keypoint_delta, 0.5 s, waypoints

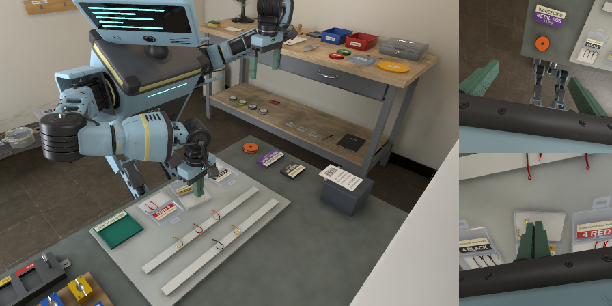R -80 641 703, 1 100 1, -65 1 -76, 1. L 128 370 1025, 0 100 0, -69 0 -72, 110. Base. Camera 687, 1 57 82, 100 -2 0

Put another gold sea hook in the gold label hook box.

R498501498496500496499500505 L500500500 B500500500
